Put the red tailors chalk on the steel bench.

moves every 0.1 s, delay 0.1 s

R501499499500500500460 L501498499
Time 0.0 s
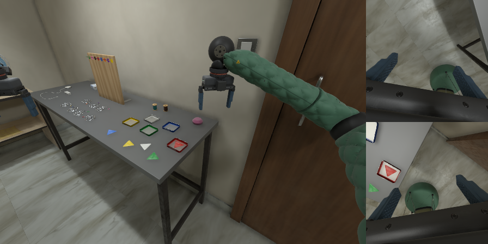C531 R534568392500600500599500516110e639566346 L351566369500600500599500516110e311563261

R497500499500502500460e496496503
R491502498500506500460e497489503
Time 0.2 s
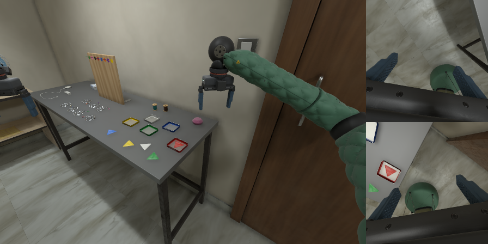C531 R534568392500600500599500516110e639566346 L351566368500600500599500516110e311563261

R481507497500511500500e493480506
R469513496500515501500
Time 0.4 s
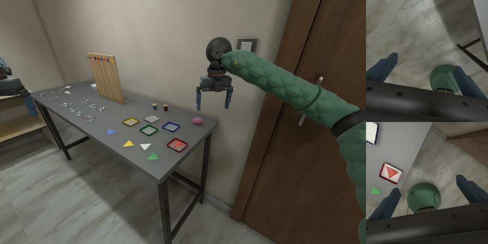C531 R531569392501600500599500510110e638563347 L351566368500600500599500516110e311563261

R462519496500518501500e484466510 Le502503506
R461523496500518500460e481464511
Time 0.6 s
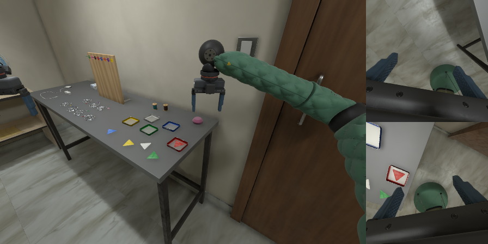C531 R523572391500600499600500498087e636559349 L351565369500600500599500516110e311563261

R464524495501519500477e476485514
R464531495501519501500
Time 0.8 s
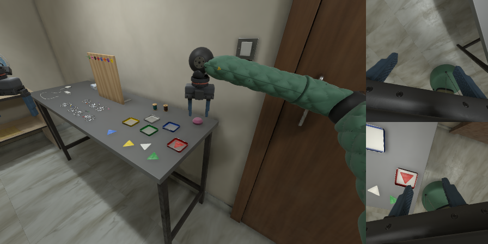C531 R515578390501600499599499485053e633551350 L352565369500600500599500516110e311563261

R467534497500519501500
R471536497500518501500
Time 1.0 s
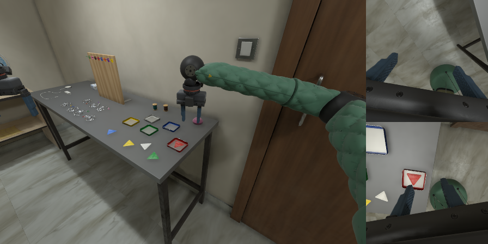C531 R507585390501600500596499471053e628552354 L352565369500600500599500516110e312563261

R478534497500518501500
R485530497501518501500
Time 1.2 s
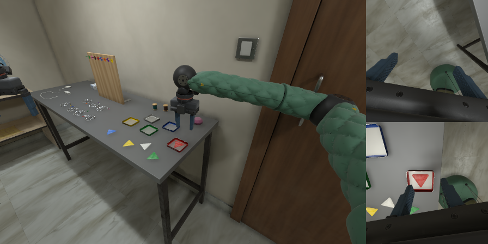C531 R501593389500600499591499458053e623555356 L352565369500600500599500516110e312563261

R492523498501515500500
R497516499500510500500 L502498499
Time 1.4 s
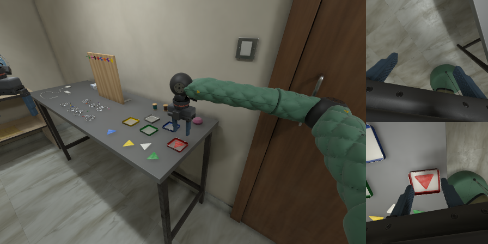C531 R499599389500600500585500447053e621558358 L352565368500600500599500516110e312563261

R500507499500505501500
R501502499
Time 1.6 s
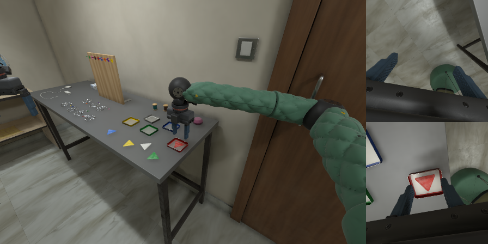C531 R498602389501600500582499442053e620560358 L352565368500600500599500516110e312563261

L501498499
R500499499500500500500
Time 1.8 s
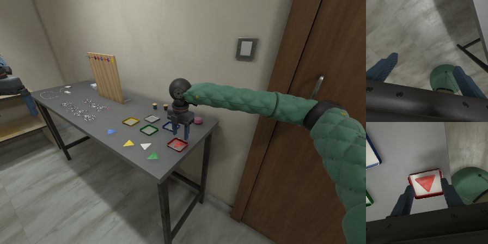C531 R498603389500600500581500441053e620561358 L352565368500600500599500516110e311563261

hold
R500503500 L501498499
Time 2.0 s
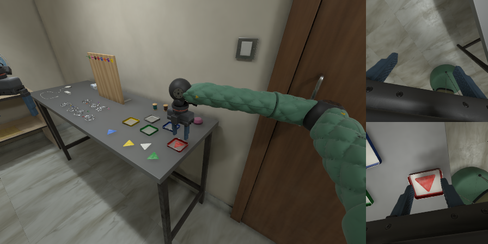C531 R498603389500600500581500441053e620561358 L352565368500600500599500516110e312563261

R499508501
R499514501
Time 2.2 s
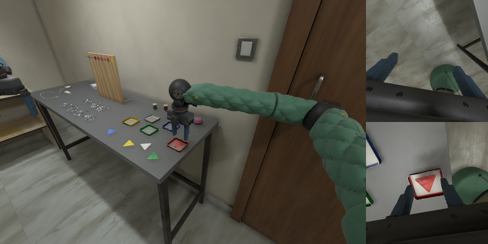C531 R498604389500600500581500441053e620561358 L352565368500600500599500516110e312563261

R499516501
R500514500
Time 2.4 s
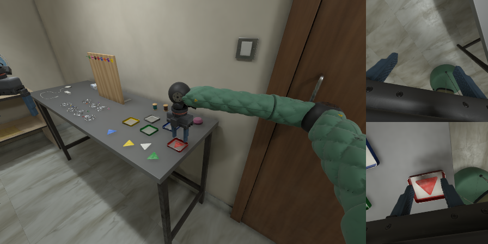C531 R497607389500600500581500441053e619563358 L352565368500600500599500516110e312563261

R501510499
R501508499
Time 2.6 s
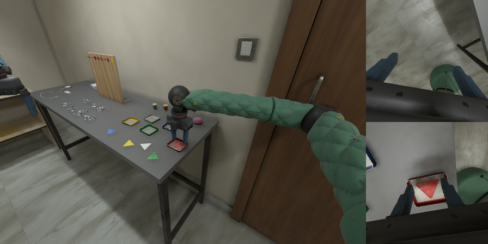C531 R497610389500600500581500441053e619564358 L352565368500600500599500516110e312563261

R501506499
R501504499
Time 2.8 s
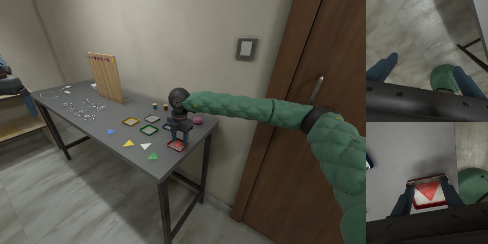C531 R497612389500600500581500441053e619565358 L352565368500600500599500516110e311563261

R501502499
hold
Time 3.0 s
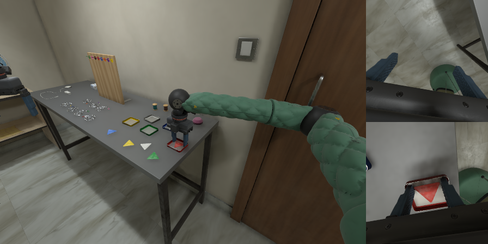C531 R497613389500600500581500441053e619566358 L352565368500600500599500516110e311563261

R501500500500500500494
hold
hold
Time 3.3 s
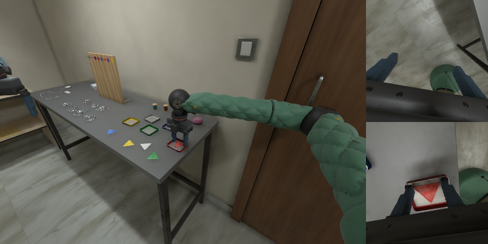C531 R497613390500600500581500441053e619566358 L352565368500600500599500516110e311563261

R501500499500500500494
hold
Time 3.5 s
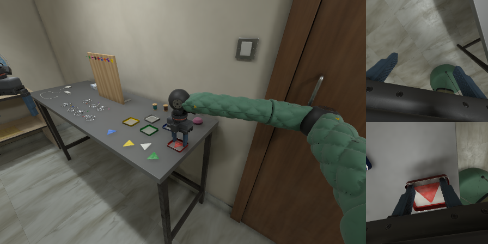C531 R497613390500600500581500441049e619566358 L352565368500600500599500516110e312563261

R501500499500500500494
hold
R501497499e496497502
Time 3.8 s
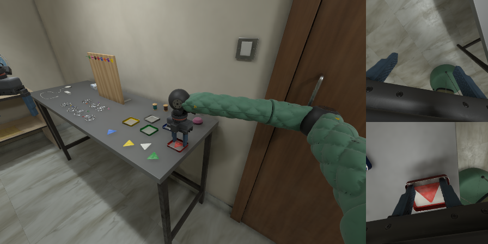C531 R497613390500600500581500441049e619566358 L352565368500600500599500516110e312563261

R501494499
R501487499
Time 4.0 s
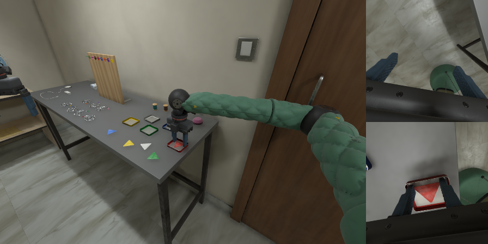C531 R497613390500600500581500441049e619565358 L352565368500600500599500516110e311563261

R501484500
R503482503
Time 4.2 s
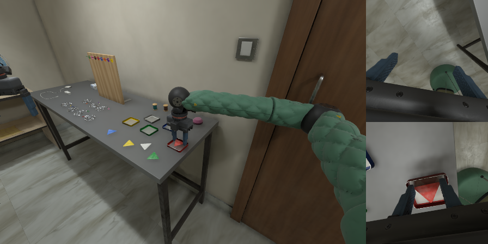C531 R497610389500600500581500441049e619564358 L352565368500600500599500516110e312563261

R504485505
R504491504
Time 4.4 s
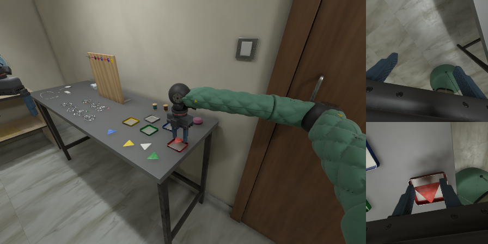C531 R498607391500600500581500441049e619562358 L352565368500600500599500516110e312563261

hold
R501498499
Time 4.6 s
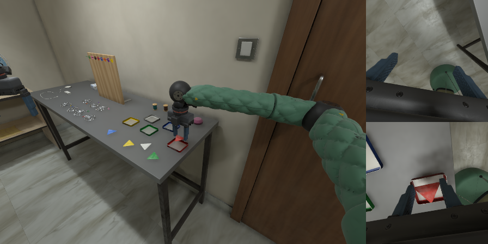C531 R498606391500600500581500441049e620562358 L352565368500600500599500516110e311563261

hold
hold
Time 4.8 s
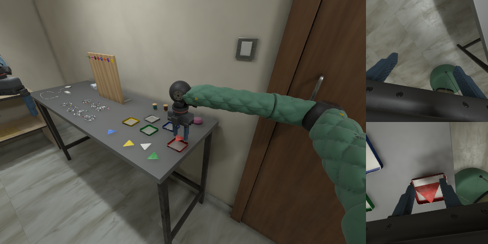C531 R498605391500600500581500441049e620562358 L352565368500600500599500516110e311563261

hold
R502499498
R502498498
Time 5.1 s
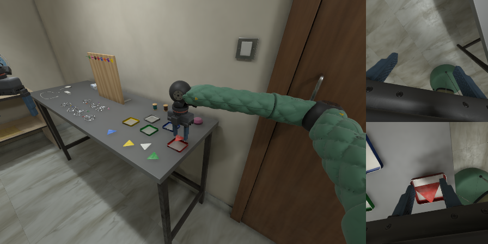C531 R498605391500600500581500441049e620561358 L352565368500600500599500516110e311563261

hold
hold
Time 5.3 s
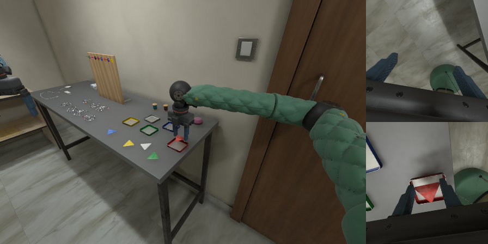C531 R498605391500600500581500441049e620561358 L352565368500600500599500516110e311563261

hold
R504498505
R509497513
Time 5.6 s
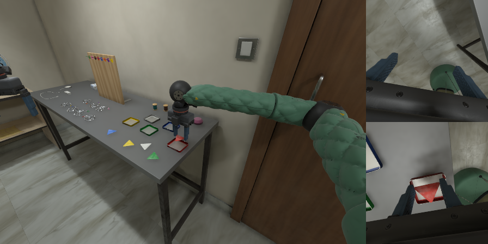C531 R498605391500600500581500441049e620561358 L352565368500600500599500516110e311563261

R516496525
R522496535
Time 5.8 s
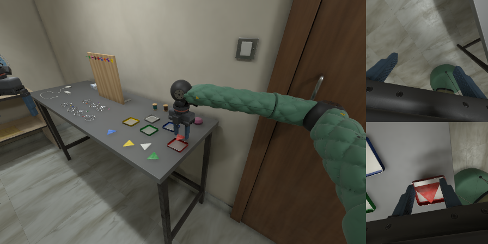C531 R500605394500600500581500441049e621561358 L352565368500600500599500516110e312563261

R525500540
R525505540
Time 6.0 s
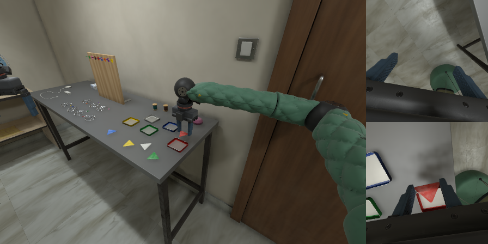C531 R504604401500600499581500441049e622561357 L352565368500600500599500516110e312563261

R519513530
R512518519
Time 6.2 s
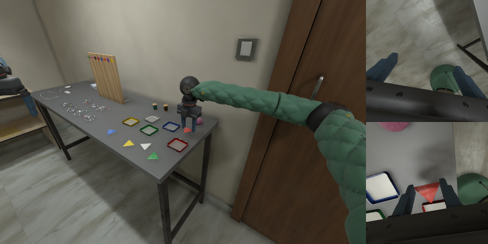C531 R509606410500600499581500441049e623562356 L352565368500600500599500516110e311563261

R506517509
R503511502
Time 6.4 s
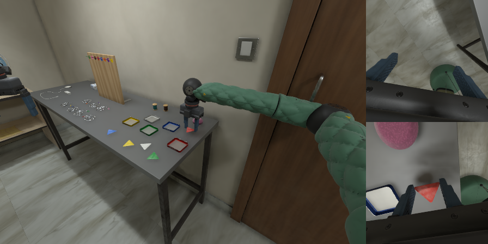C531 R512610414500600499581500441049e624564356 L352565368500600500599500516110e311563261

R501505499501500500500
R501502499
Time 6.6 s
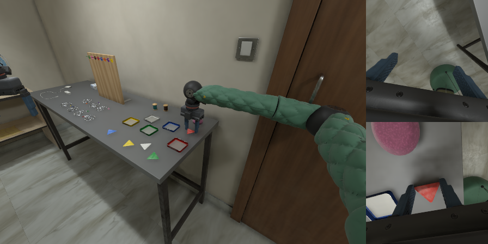C531 R512613415500600500581500441049e624565355 L352565368500600500599500516110e311563261

hold
hold
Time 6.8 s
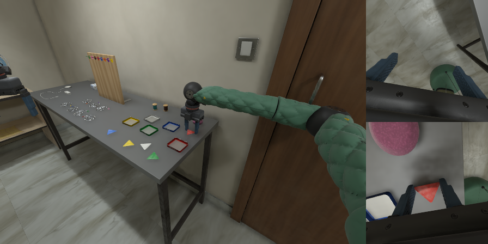C531 R512613415500600500581500441049e624565355 L352565368500600500599500516110e311563261

hold
R501499499500500500517
hold
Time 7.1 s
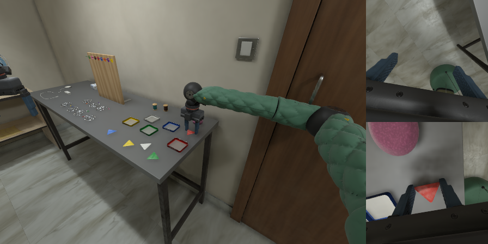C531 R512613415500600500581500441049e624565355 L352565368500600500599500516110e311563261

hold
hold
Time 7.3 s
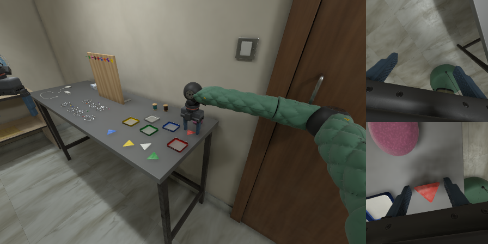C531 R512613415500600500581500441066e624565355 L352565368500600500599500516110e311563261

R501497500
R501493500
R500484499
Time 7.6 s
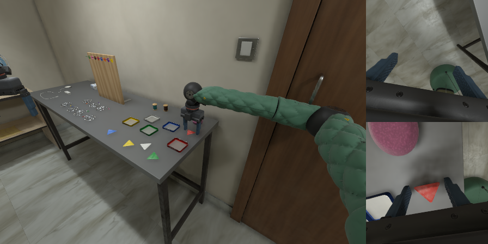C531 R512613415500600500581500441066e624565355 L352565368500600500599500516110e311563261

R500475499
R501466499e495485503
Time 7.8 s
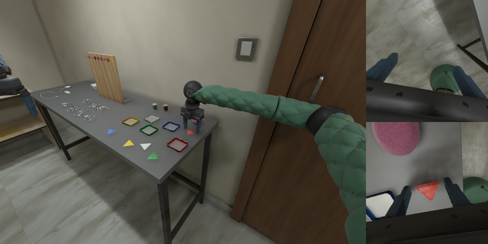C531 R512612415500600500581500441066e624564356 L352565368500600500599500516110e311563261

R501462499
R501464499
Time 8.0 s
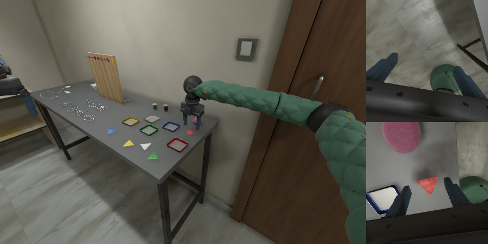C531 R512605415500600500581500441066e624561356 L352566368500600500599500516110e311563261

R501473499
R501482499
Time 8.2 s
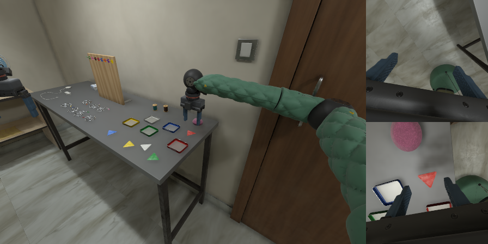C531 R512599415500600500581500441066e623558356 L352566368500600500599500516110e311563260

R501492499
hold
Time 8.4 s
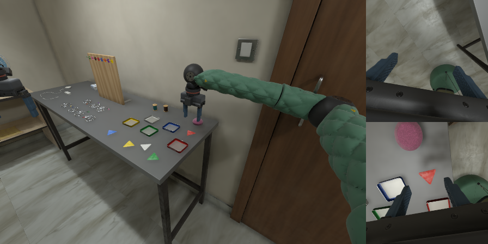C531 R512594415500600500581500441066e623556356 L352566368500600500599500516110e311563261

hold
hold
